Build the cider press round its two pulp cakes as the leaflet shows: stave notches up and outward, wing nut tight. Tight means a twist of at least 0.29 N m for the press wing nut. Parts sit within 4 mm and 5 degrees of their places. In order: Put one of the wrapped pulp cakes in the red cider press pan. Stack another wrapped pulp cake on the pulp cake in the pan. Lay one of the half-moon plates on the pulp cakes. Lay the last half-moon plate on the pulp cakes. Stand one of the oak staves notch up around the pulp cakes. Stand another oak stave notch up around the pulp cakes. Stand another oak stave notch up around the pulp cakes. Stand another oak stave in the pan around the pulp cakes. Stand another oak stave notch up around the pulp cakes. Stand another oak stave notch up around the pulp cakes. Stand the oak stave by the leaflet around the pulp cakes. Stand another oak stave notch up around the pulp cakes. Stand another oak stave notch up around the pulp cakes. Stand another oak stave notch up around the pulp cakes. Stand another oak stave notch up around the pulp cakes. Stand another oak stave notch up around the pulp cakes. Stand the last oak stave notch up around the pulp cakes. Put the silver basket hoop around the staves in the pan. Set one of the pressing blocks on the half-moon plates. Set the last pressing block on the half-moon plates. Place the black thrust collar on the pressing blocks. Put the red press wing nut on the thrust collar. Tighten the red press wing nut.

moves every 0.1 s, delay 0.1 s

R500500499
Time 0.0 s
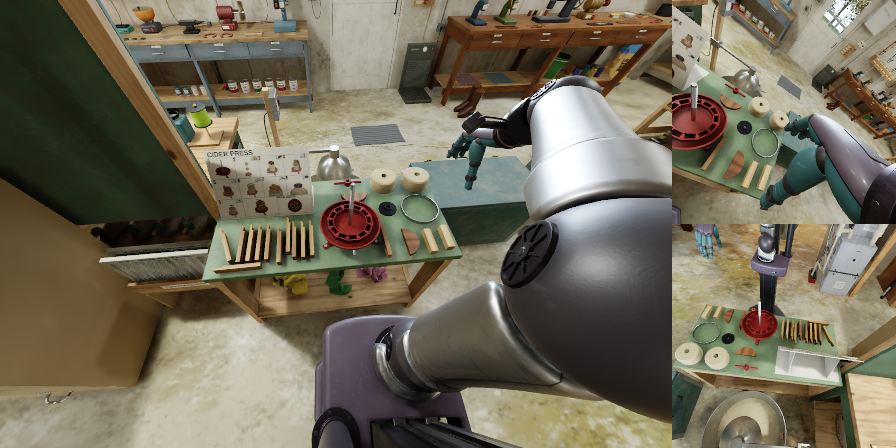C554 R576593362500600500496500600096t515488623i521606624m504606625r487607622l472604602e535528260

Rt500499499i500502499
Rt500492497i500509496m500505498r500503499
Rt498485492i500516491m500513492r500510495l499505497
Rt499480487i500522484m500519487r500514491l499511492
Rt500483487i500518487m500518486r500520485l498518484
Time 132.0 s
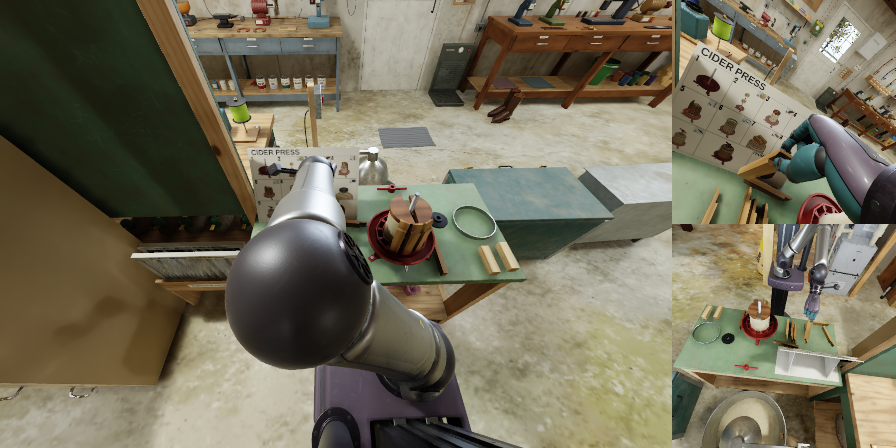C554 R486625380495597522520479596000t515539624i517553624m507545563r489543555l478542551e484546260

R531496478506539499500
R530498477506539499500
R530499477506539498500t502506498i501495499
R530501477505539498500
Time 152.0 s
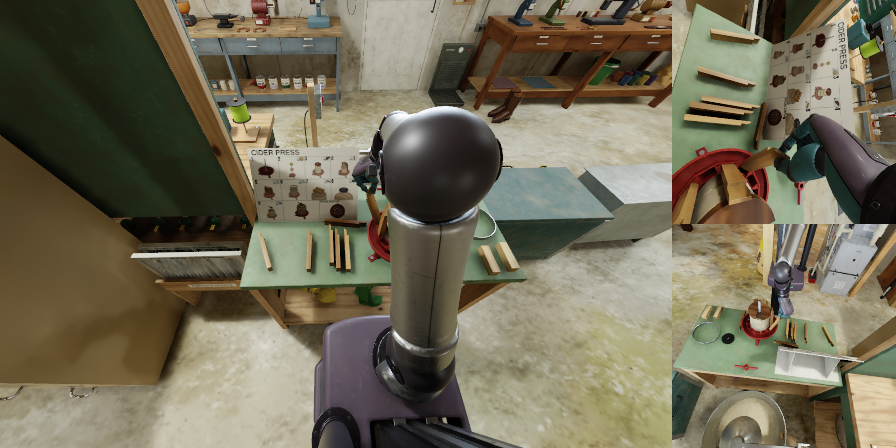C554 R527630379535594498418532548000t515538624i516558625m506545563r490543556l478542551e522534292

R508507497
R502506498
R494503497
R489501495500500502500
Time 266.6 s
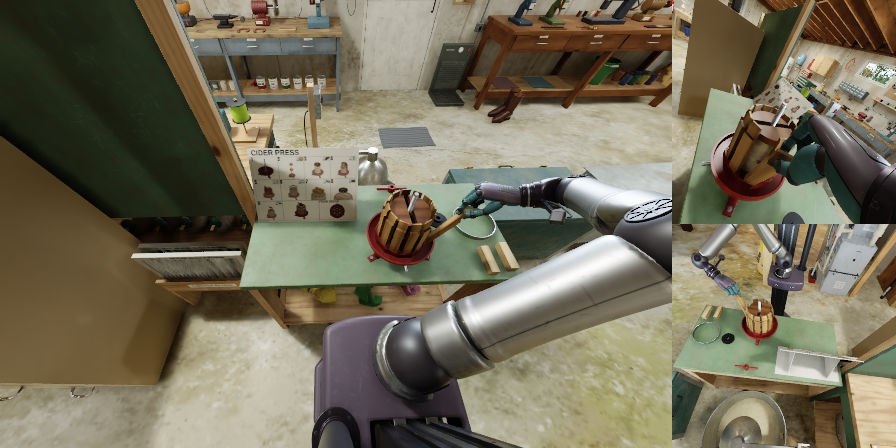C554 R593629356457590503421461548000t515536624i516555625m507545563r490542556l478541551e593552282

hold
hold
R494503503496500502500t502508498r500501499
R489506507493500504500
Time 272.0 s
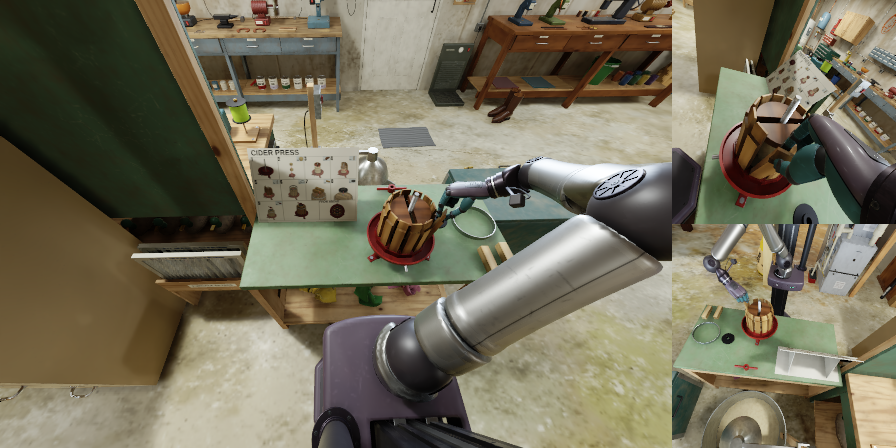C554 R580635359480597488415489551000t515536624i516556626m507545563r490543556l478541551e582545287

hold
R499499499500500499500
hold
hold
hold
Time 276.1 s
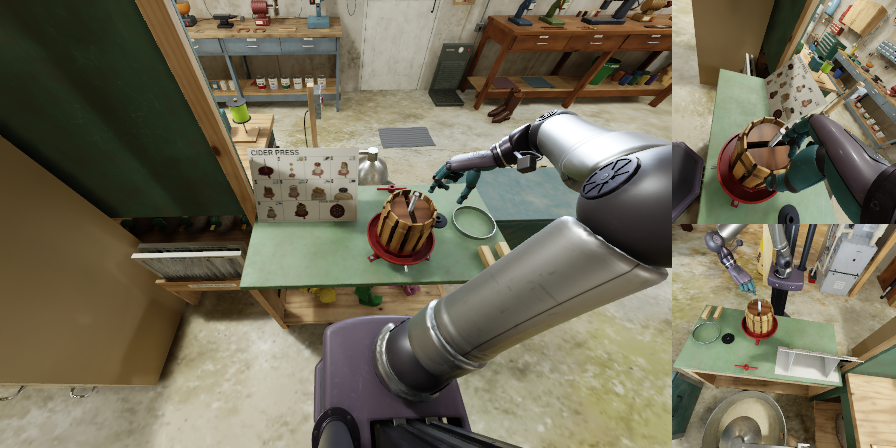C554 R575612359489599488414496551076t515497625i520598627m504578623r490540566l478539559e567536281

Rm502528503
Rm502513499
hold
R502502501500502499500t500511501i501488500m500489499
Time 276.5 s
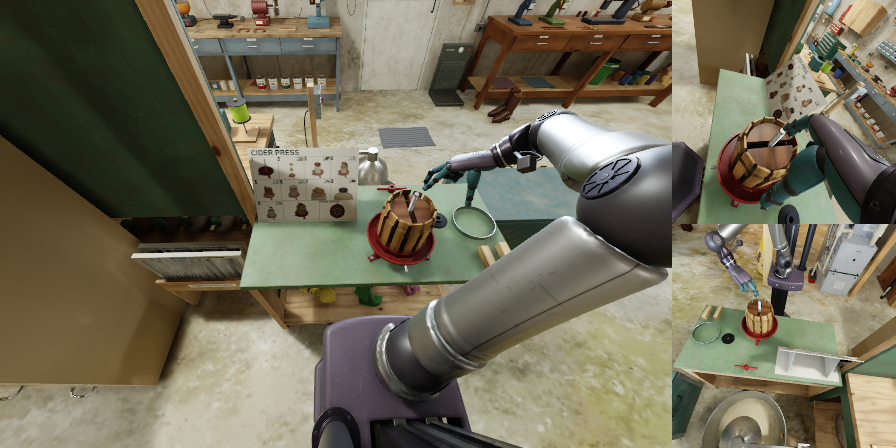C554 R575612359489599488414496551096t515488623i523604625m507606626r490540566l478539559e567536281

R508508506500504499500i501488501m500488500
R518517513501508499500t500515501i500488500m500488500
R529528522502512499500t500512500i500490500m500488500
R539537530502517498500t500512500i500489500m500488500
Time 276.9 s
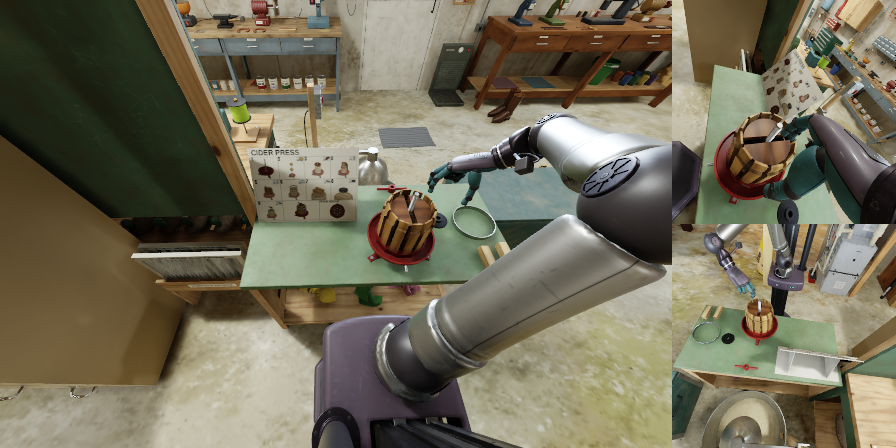C554 R579617363489599489418497557072t515504625i524590626m507591625r490540566l478539559e570538283

R545544535502520497500t500513500i500489500m500488500
R549548539502522497500t500512500i500489500m500488500
R551549540503522496500t500510500i500488500m500488500
R552550540503523496500t500509500i500488500m500488500
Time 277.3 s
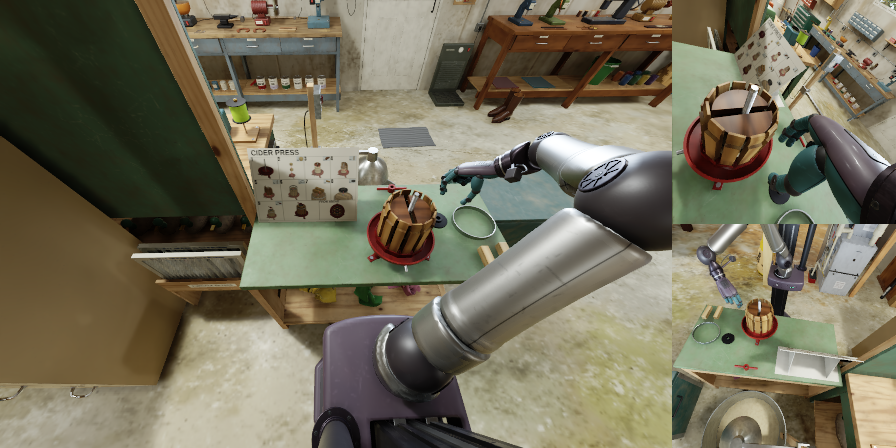C554 R594631375489599493432498574042t515518624i524575626m506575625r490540566l478539559e580546291

R552550540503523496500t500509500m500489500
R551550540502523496500t500509500i500494500m500495500
R551550541502523496500t500504500i500496500m500496500
R551550541501523495500i500499500m500499500
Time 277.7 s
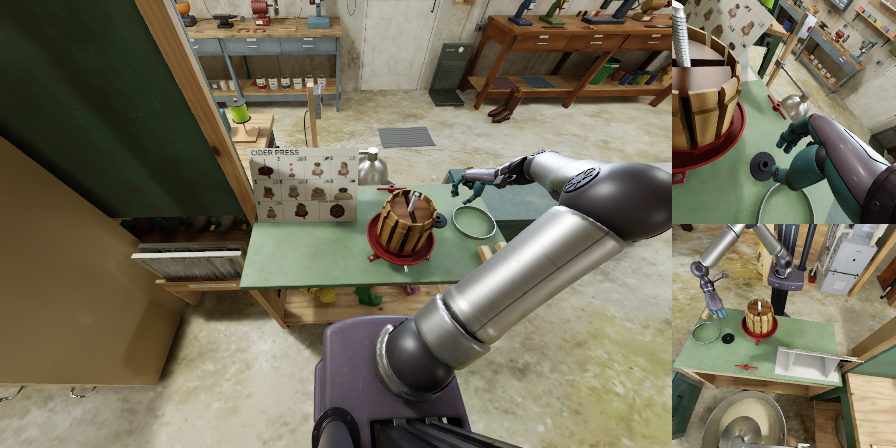C554 R611647388492600497452499588023t515527625i524566626m506566625r490540566l478539559e588557301

R552550541501523495500t501504499i500496499m500496499r500500499
R551550541501523495500t500501500i500499500m500499500r500500499
R551550541501523495500t500501500r500501500
R549548540501522495500i500501500r500500501
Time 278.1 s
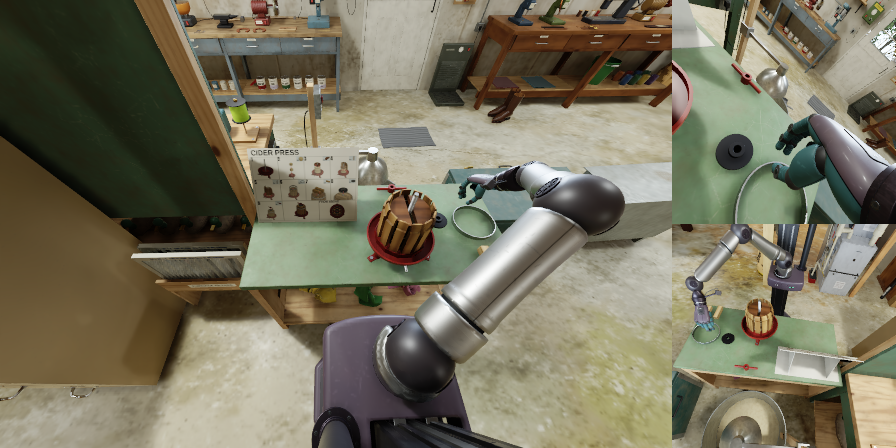C554 R625661400495600499473500596019t515529624i524563625m506564625r490540566l478539559e593568309

R545544537501520496500
R538536531501516496500
R528527523501511497500
R518517516
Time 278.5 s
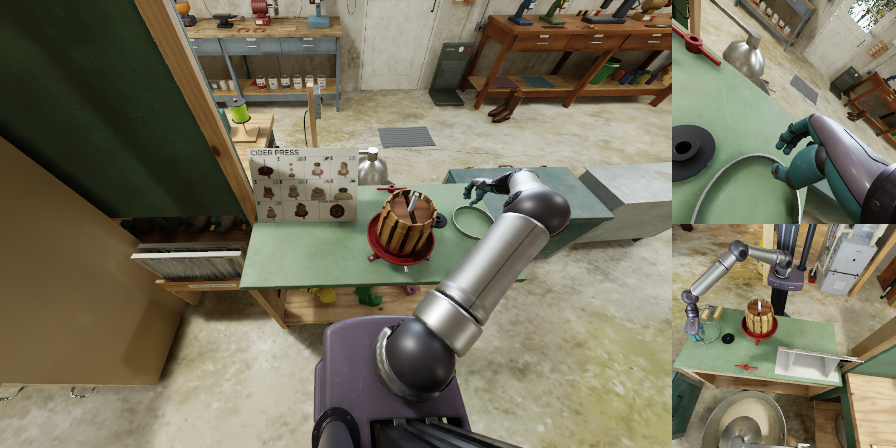C554 R639675411499600499493500600020t515529624i524564625m506564625r490540567l478539559e595586319

R510509508501503499500
hold
hold
hold
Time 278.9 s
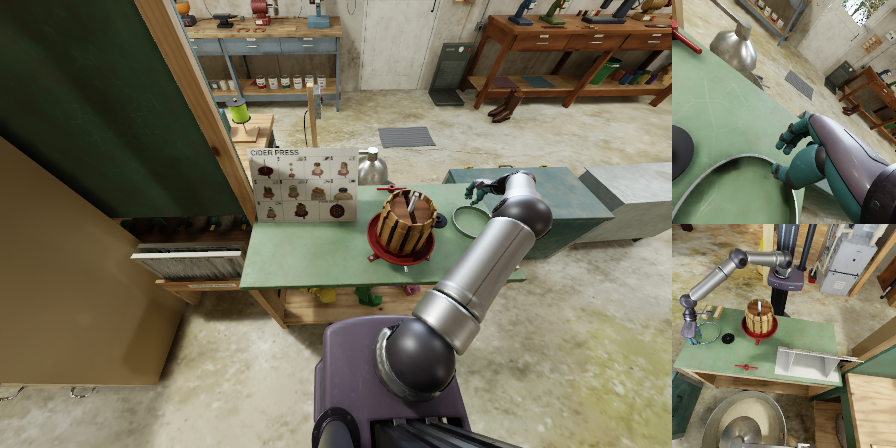C554 R643679414500600500497500600020t515529624i524564625m506564625r490540567l478539559e596594323

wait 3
R499505500
R499513501500500499500
R498522501
R498526500
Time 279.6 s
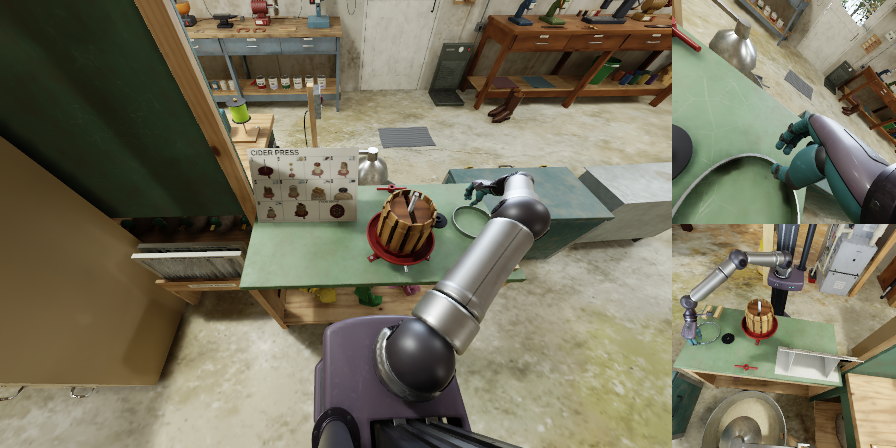C554 R643682415500600500497500600020t515529624i524564625m506564625r490540567l478539559e596597324

R499523500
R499517499t500505500i500496500m500495500
R499510499
R499506499t500505500i500495500m500494500
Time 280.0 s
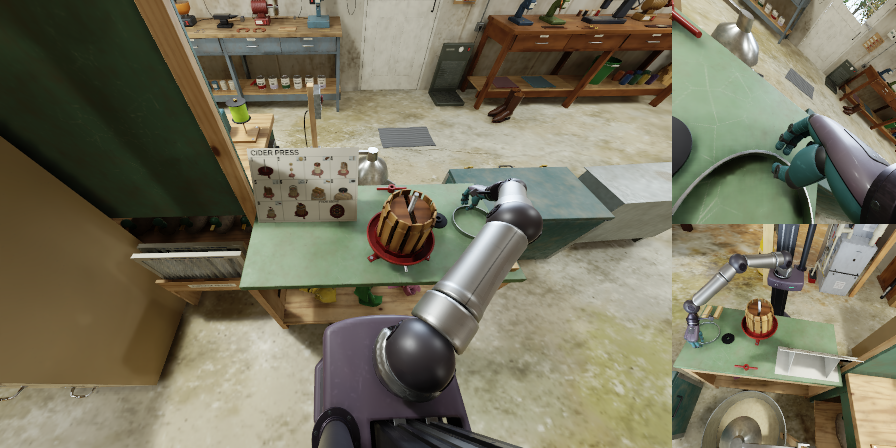C554 R643689415500600500497500600016t515531624i524562625m506562626r490540567l478539559e596601324

Rt500505500i500495500m500494500
Rt500505500i500495500m500494500
Rt500505500i500495500m500494500
Rt500505500i500495500m500495500
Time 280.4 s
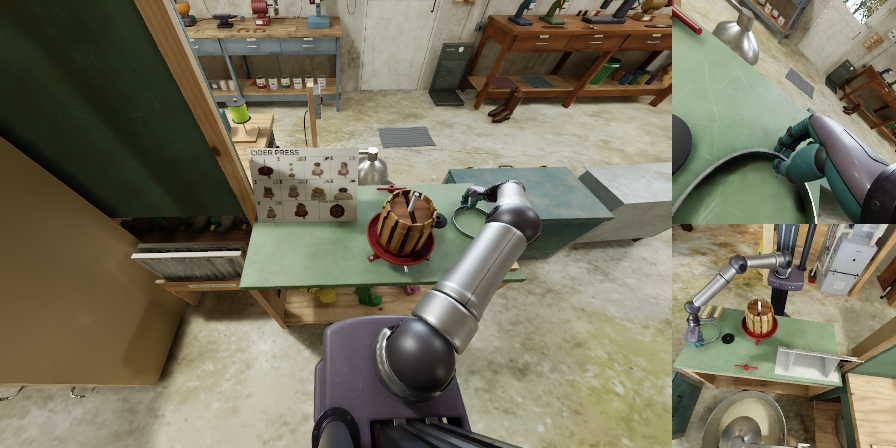C554 R643690415501600500497500600004t515536625i524556625m506554626r490540567l478539559e597602324

Rt500506500i500495500
Rt500504498i500499499m500497498r500500499
Rt501512496i499496498m499494497r500500497l501500499
Rt502519492i498494497m499491495l501500497
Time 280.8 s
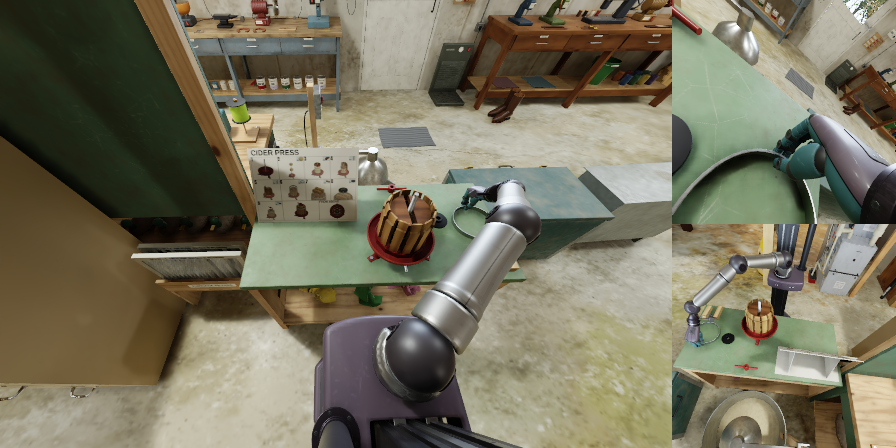C554 R643690415501600500497500600000t515538625i524552625m507552626r490540566l479539559e597602324

Rt502520492i498493497m499490495r500500497
Rt502521492i498492497m499489495r500500497
R499496499t502520492m498489494r500500497l500500498
R499492499r500500497l500500498
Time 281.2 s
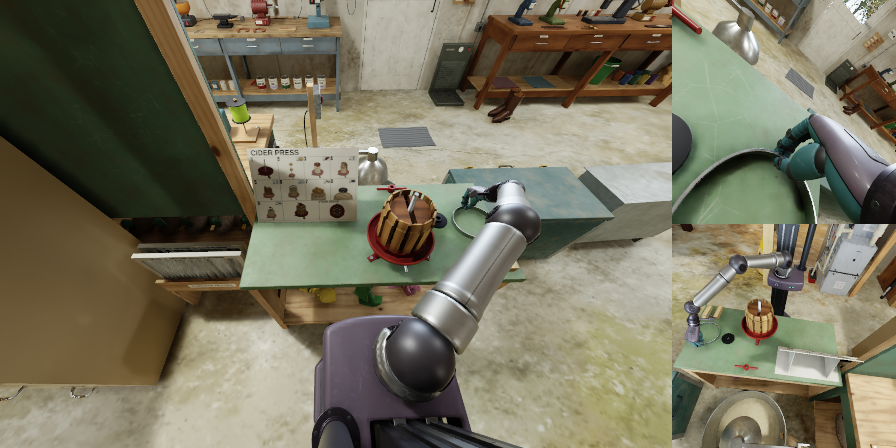C554 R643690415501600500497500600000t515540624i523551625m507551626r490540562l479539556e597602324

R499483499i498493497r500500497l500501498
R499473499
R498463499r500501497l500501498
R497454498
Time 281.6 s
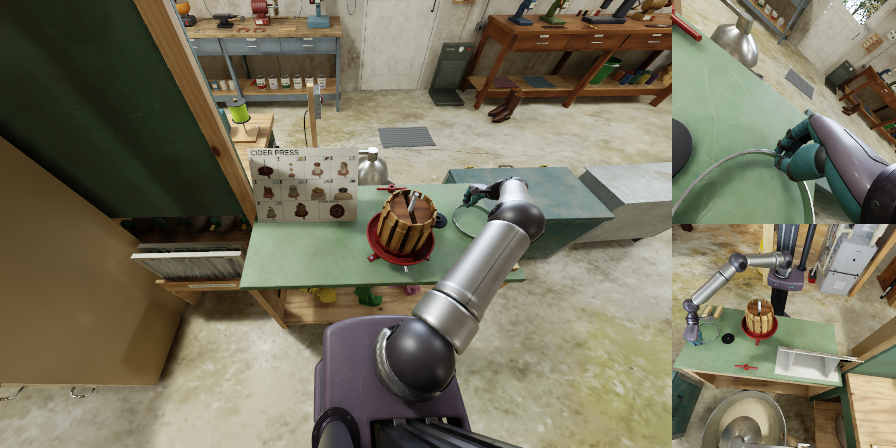C554 R643684415501600500497500600000t514539624i523551625m504551625r490540559l479540554e596597323

R494444497500499500500
R490436496500498500500m501490495r500501499l500501498
R485431494500497500500
R480428492499496500500
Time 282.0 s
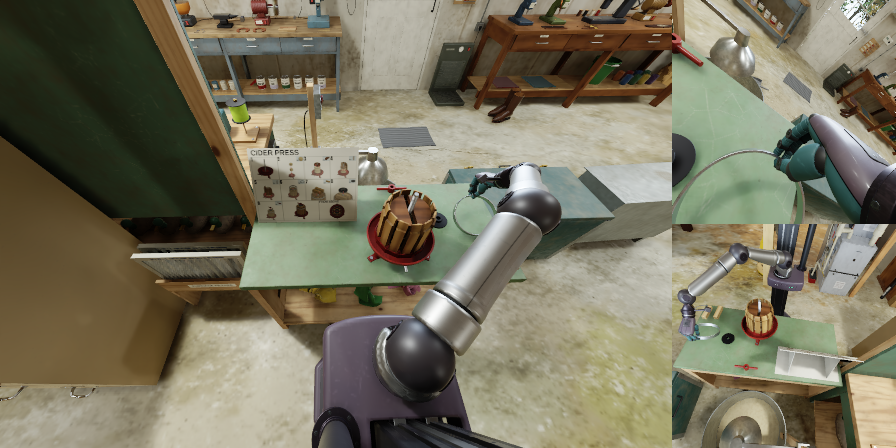C554 R641668414501600501496499600000t516538625i523552625m506551625r490541557l478541552e594588322

R476428490499496500500t501522491r499501499e478451489
R472429489499496500500
R470430488499496500500
R469431488499496500500
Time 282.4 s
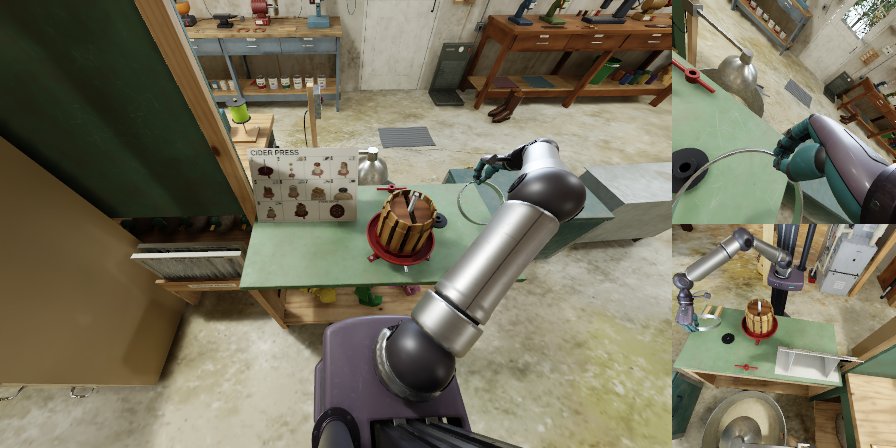C554 R634646412501600501491499600000t516538625i523552625m507551626r490542556l478542551e588572317

R469431487499496500500
R468431488499496501500
R467431488499496501500
R467432487
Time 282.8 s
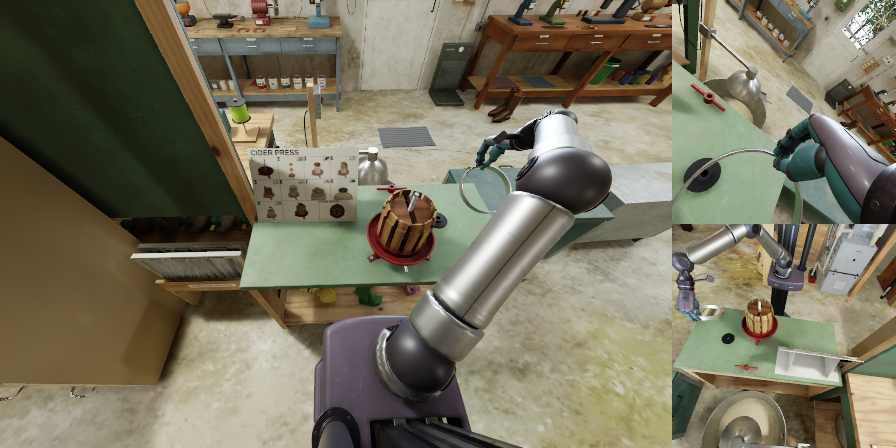C554 R623622408501600501487499599000t516538625i523552625m507551626r490542556l478542551e579556310

R464434486499497500500
R459439484499496500500t500522491i499494498r500501500
R450449481499496500500
R442462478499496500500
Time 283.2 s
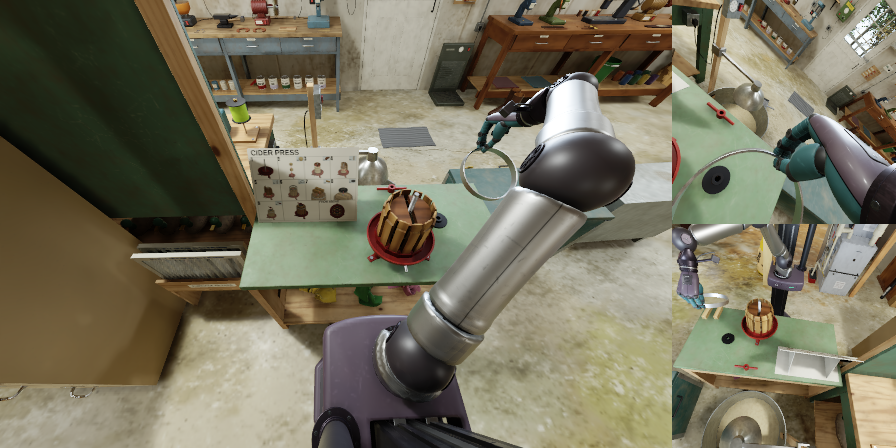C554 R611603403501600501483499599000t516538625i524552625m507551626r490543556l478542551e570546303

R436476476499496500500
R432487474499496500500
R430494474499496500500
R430497473499496500500
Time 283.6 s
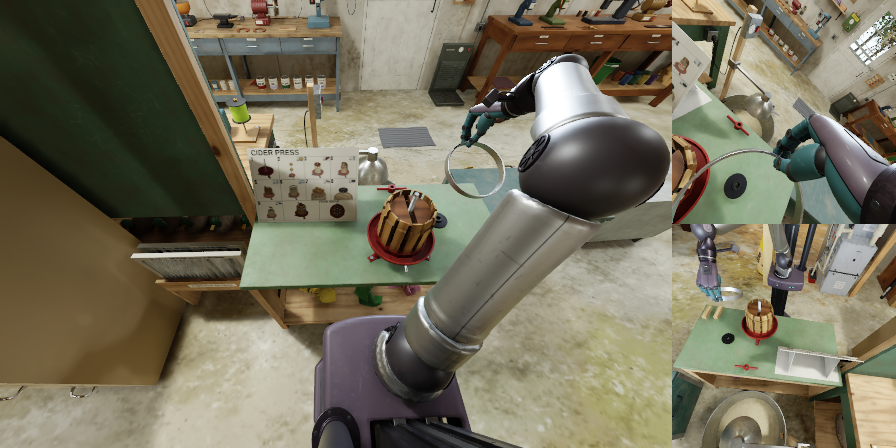C554 R591597396501600501479499598000t516538625i524552625m507551626r490543556l478542551e558536292

R429498473499496500500
R430500473499496500500
R432505474499496500500
R436514476499497500500
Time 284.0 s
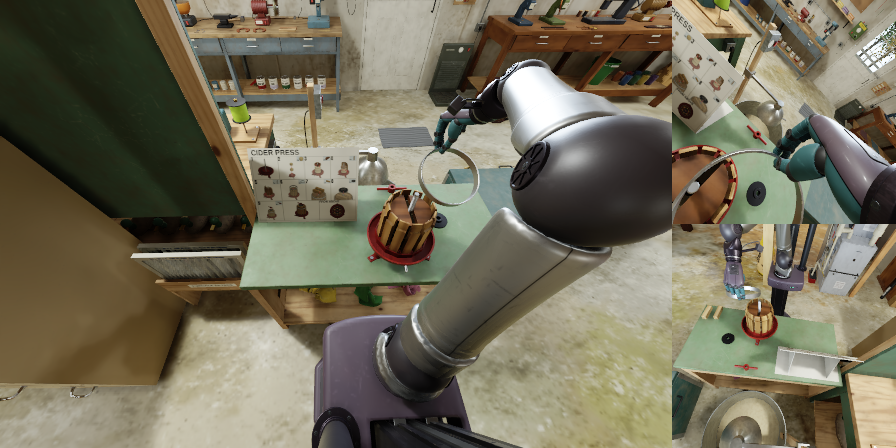C554 R571597389501600501475499597000t516538625i524552625m507551626r490543556l478542551e550532283

R448524480499497500500
R464533485
R481535491499498500500
R493530495
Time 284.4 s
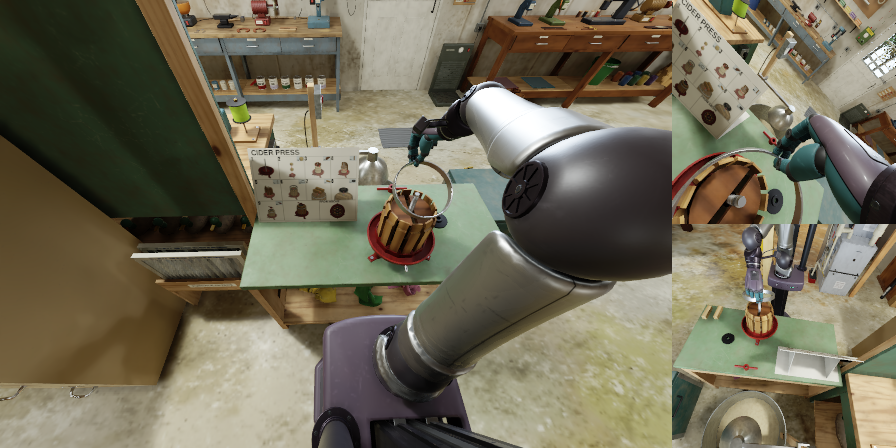C554 R555605383501600501472500596000t516538625i524552625m507551626r490543556l478542551e543529276

R498521498
hold
R500504498
hold
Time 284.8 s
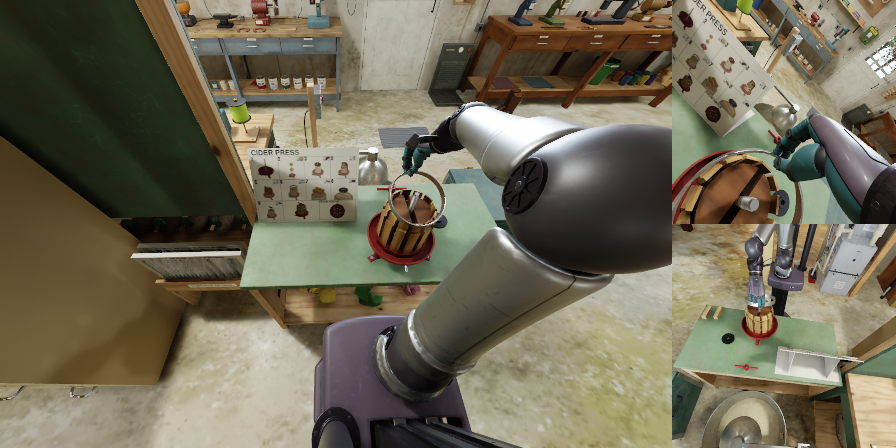C554 R554612383501600500471500596000t516538625i524552625m507551626r490543556l478542551e544530277

hold
Ri498495498m498489493
R500498499499500500500
hold
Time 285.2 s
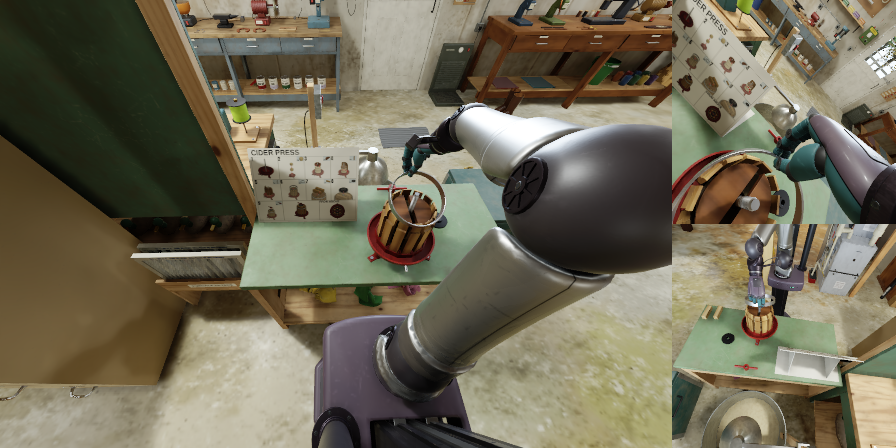C554 R554612383501600500471500596000t516538625i523552625m508552626r490543556l478542551e544530277

hold
hold
hold
R501499498
R502499498
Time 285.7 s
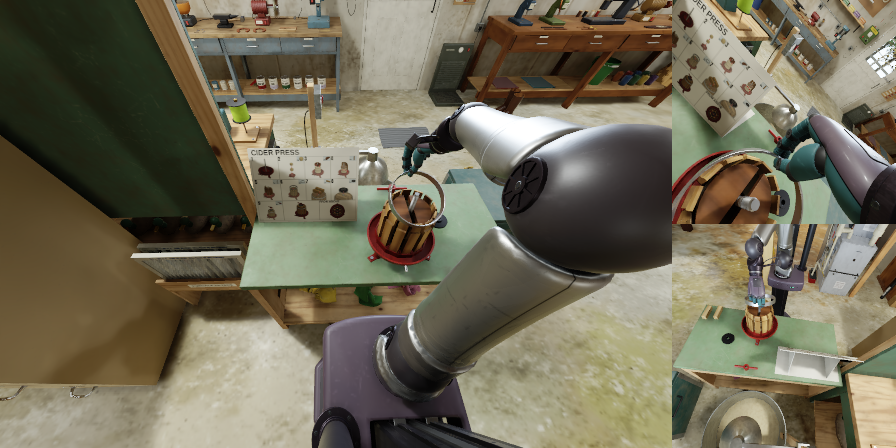C554 R554612383501600500471500596000t516538625i523552625m508552626r490543556l478542551e544530277

hold
hold
hold
hold
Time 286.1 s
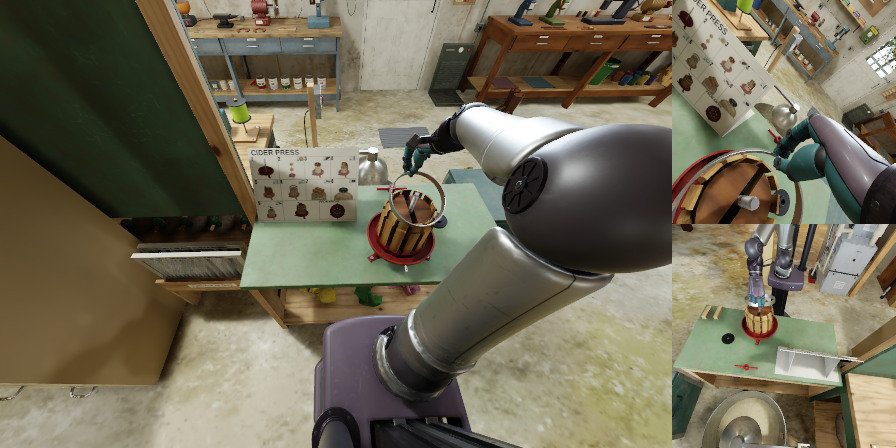C554 R554612383501600500471500596000t516538625i523552625m508552625r490543556l478542551e544530277

R501498497500497498500
R501499495500495497500
R501504495500495497500
R500510497
R500516499i499495498m497487493
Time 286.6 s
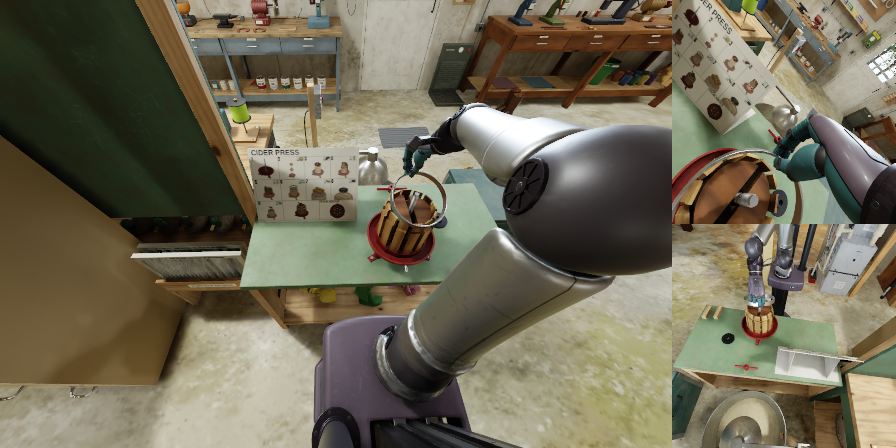C554 R554613382503600501468500595000t516538625i523552625m508552625r490543556l478542551e544530277

R500517501
R500516501
R500514501
R499515502
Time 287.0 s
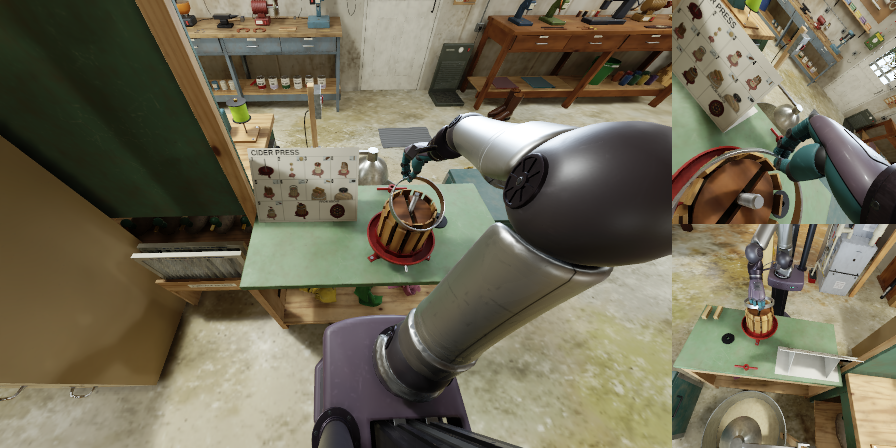C554 R554618382503600501467500594000t516538625i524552625m508552626r490543556l478542551e545530279

R498516504
R498517506
R498518506
R498517506
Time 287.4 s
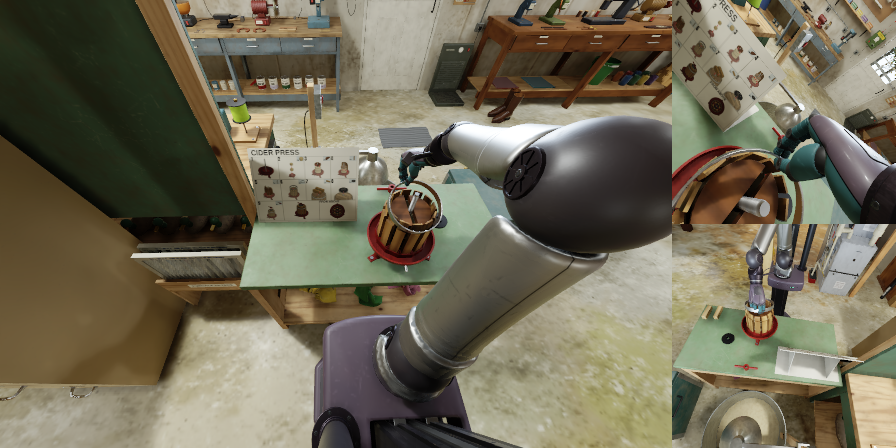C554 R554624384503600501467501594000t516539624i524552625m508551625r490543556l478542551e547531283

R498515505
R498512504
R499510503
R499508502i499496498
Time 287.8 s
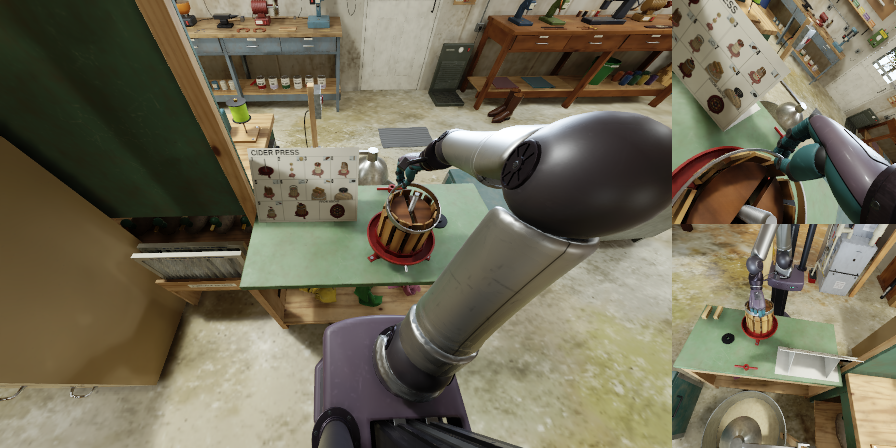C554 R553629386503600500467501594000t516539624i524552625m508551625r490543556l478542551e549532286

R499506501
R499503500501500500500
hold
hold
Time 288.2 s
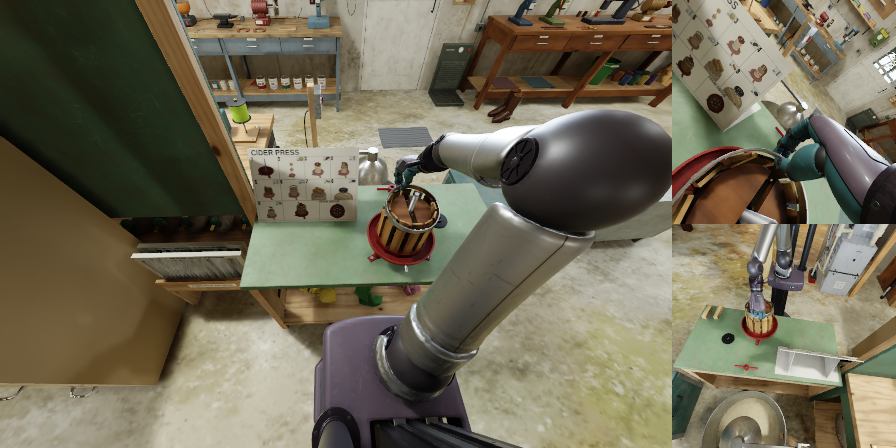C554 R553631387503600500467501594000t515540624i524553625m508551626r490543556l478542551e550533288

hold
hold
Ri499496499m497487492
hold
hold
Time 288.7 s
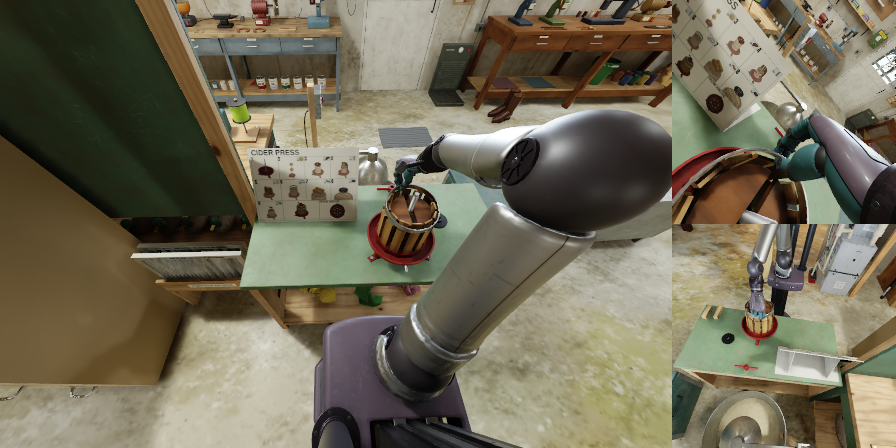C554 R553631387503600501467500594000t515540624i524553625m506551625r490543556l478542551e550533288

R501500500t502520492m499488494
Rt501515494i500497499m500491496
Rt501505498i500499499m501497498
R501500500t500499500i500501500m503501500
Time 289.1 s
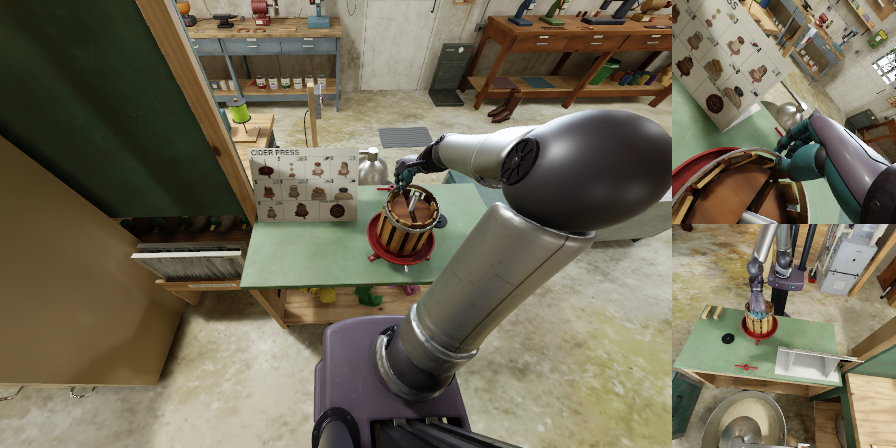C554 R553631387503600501467500594000t514540624i524553625m502551625r490543556l478542551e550533288

Rt500497500i500503500m501503500
Rt500495500i500505500m500505500
Rt500493500i500506500m501509500r500499502l500498504
Rt500493500m501507500r500498506l500499503
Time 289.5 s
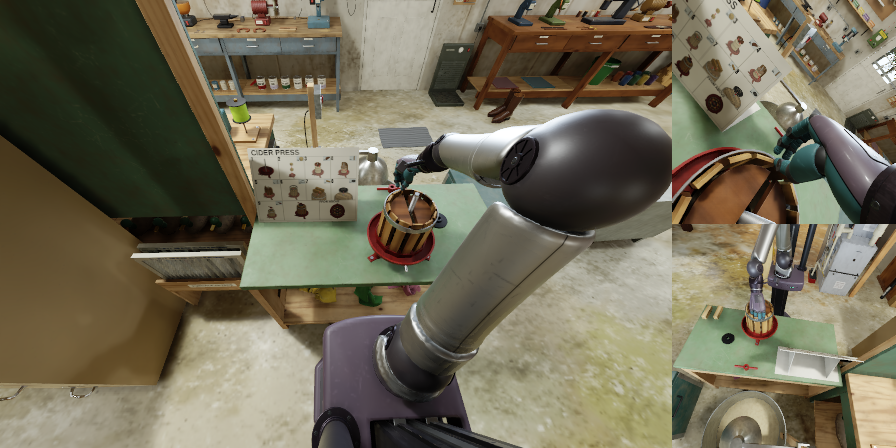C554 R553631387503600501467500594005t515536624i524557625m505555625r490543556l478542551e550533288

Rt500498500r500499504l501498506
Rl501499504
Rr500500502l500500503
Rl500500502
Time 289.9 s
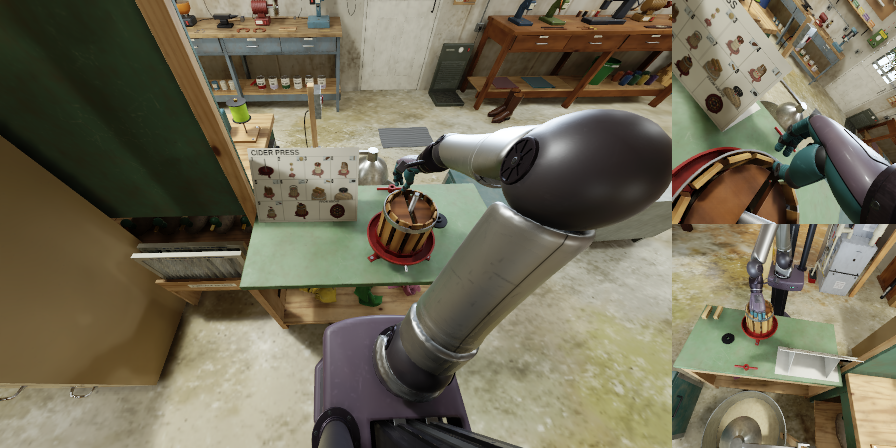C554 R553631387503600501467500594013t515532624i524560625m506561625r490541561l479539556e550533288

Rr500500502
Rr500500502l501500502
Rr500500502
Rr500500502l501500501
R500495499
R500489498r500499501
R500476498500498500500r500499501
